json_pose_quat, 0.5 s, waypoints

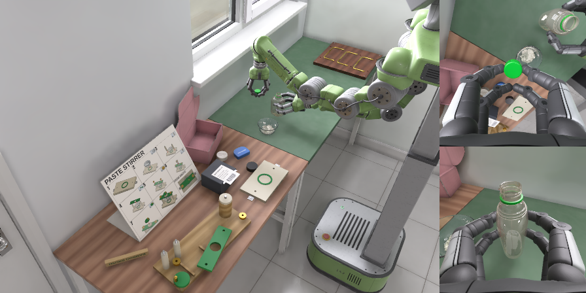R 602 -40 104, 94 10 -34, 17 -97 16, 40, tips 18 -28 146, 18 28 146, -18 28 146, -18 -28 146. L 655 108 231, 0 0 -100, -87 -50 0, 25, tips 18 21 146, 18 -20 146, -18 -7 142, -18 7 142. Base. Camera -59 1509 1275, 41 -62 -67, -83 -56 0
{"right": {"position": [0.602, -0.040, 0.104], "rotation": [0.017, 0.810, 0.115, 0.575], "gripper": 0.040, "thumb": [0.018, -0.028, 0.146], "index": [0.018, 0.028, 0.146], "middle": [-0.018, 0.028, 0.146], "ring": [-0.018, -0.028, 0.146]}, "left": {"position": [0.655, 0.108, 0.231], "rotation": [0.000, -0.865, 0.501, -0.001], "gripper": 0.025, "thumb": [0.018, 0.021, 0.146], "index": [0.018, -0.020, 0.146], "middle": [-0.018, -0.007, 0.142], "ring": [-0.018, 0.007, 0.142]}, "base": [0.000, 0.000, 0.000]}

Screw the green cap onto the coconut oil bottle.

{"right": {"position": [0.603, -0.043, 0.101], "rotation": [-0.050, 0.817, 0.068, 0.571], "gripper": 0.025, "thumb": [0.018, 0.001, 0.135], "index": [0.018, -0.012, 0.128], "middle": [-0.018, -0.012, 0.128], "ring": [-0.018, 0.011, 0.128]}, "left": {"gripper": 0.010, "thumb": [0.018, 0.011, 0.143], "index": [0.018, -0.005, 0.141], "middle": [-0.018, -0.006, 0.142]}}
